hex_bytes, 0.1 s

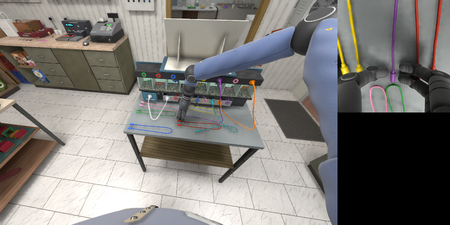R 94 702 624, -10 99 4, -31 1 -95, 21, tips 0 -22 159, 15 21 160, -15 21 160. Base. Camera 707, 0 73 68, 100 0 0

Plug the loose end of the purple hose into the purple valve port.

7FF7FE804800800800E0880082A7FD8007D97FF8007E2801800800800
